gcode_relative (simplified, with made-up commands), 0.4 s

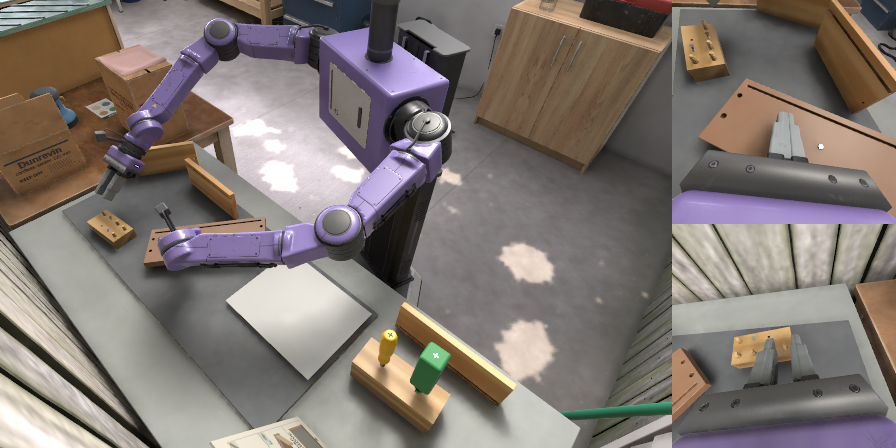R 756 -209 860, 74 35 -57, 42 -91 0, 22. L 612 12 828, -6 -77 -64, -100 8 0, 0. Base. Camera 614 773 1624, -35 -58 -74, -87 48 4

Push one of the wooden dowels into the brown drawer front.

T2 G91 G1 X1.7 Y6.2 Z-5.9
